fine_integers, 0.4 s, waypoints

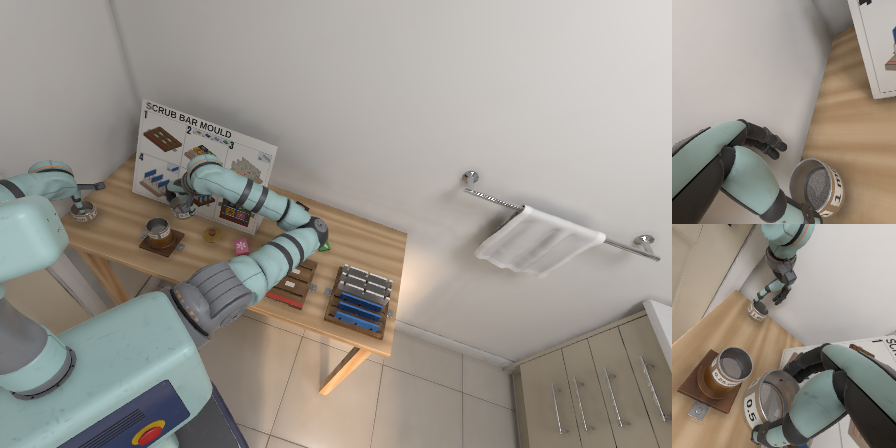R 421 -308 160, 0 0 -100, 94 34 0, 51, tips 12 7 105, 18 70 105, 3 70 105. L 637 -100 75, 1 0 -100, -100 4 -1, 70, tips 12 2 105, 18 -81 105, 3 -81 105. Base. Camera -186 -141 893, 36 -53 -77, -62 -75 23
42095,-30770,15997,-18030,-25717,48,5094,1220,687,10490,1787,7036,10550,323,7046,10537,63733,-10019,7502,-21792,22575,-54,7003,1225,198,10459,1774,-8057,10520,292,-8074,10535,0,0,0

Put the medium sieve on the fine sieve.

45035,-24239,14441,-17987,-25806,-97,3584,1371,2517,10300,1703,5804,10443,346,6309,10433,63722,-9952,7474,-21793,22583,-65,6989,1232,195,10462,1768,-8009,10515,296,-8094,10535,-2,-3,-2
